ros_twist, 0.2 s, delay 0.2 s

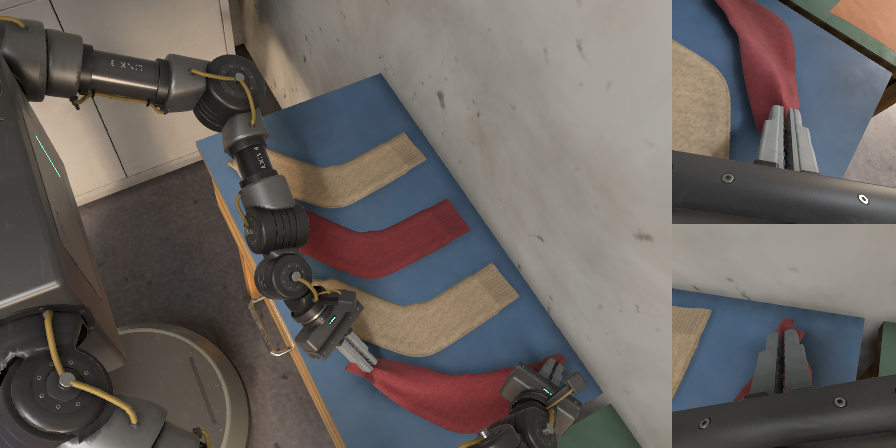R 745 -393 852, 73 39 -56, 47 -88 0, 4. L 466 -254 852, 41 -70 -58, -87 -50 0, 4. Base. Camera 242 -523 1926, 23 43 -87, 91 -42 4

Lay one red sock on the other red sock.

right_twist: {linear: {x: 0.000, y: 0.028, z: 0.108}, angular: {x: 0.00, y: 0.00, z: 0.00}}
right_gripper: {position: 0.006}
left_twist: {linear: {x: -0.003, y: 0.026, z: 0.103}, angular: {x: 0.00, y: 0.00, z: 0.00}}
left_gripper: {position: 0.006}
cmd_vel: {linear: {x: 0.000, y: 0.000}, angular: {z: 0.00}}
